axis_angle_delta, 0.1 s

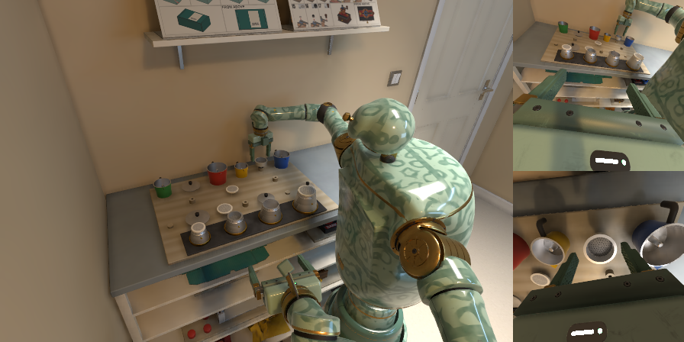R 365 -588 950, 0 1 -100, -88 -48 0, 78. L 401 181 1089, 16 -94 -32, -98 -17 2, 110. Base. Camera 487 629 1637, -7 -84 -53, -100 8 0

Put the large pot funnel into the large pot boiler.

right position: -0.2 0.1 -0.8; rotation: 0.51 -0.86 -0.07 0.3
left position: 0.0 0.0 0.0
base: 0.0 0.0 0.0
